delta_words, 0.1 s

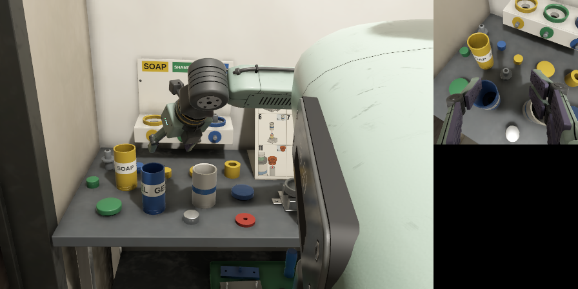R -90 353 782, -33 73 60, 87 0 49, 72. Camera 518, 2 41 91, 100 -4 0

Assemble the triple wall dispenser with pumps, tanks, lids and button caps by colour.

R left 17 down 9 near 31 tipaway 1 ccw 2 tipleft 1
